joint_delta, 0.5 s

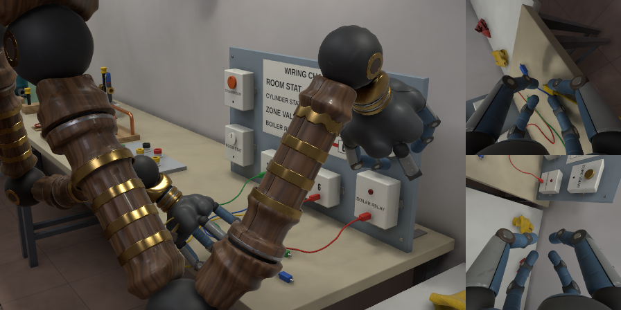R joints 84 35 -38 129 67 -104 31, 564 -525 346, 72 23 -66, 66 -53 53, 38, tips 0 -29 179, 29 0 179, 0 28 179, -29 0 179. L joints 68 20 -128 124 1 -64 65, 462 -178 31, 50 -57 -66, -84 -11 -54, 33, tips 0 26 179, 27 0 179, 0 -26 179, -27 0 179. Torso joints 409. Base. Camera -176 -1100 632, 54 78 -30, 82 -57 -1

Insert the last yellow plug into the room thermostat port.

R500500500500500500500499t500500500i500500500m500500500r500500500 L503507490500496506510486t500493498i493500497m500508497r508500497 B500500500
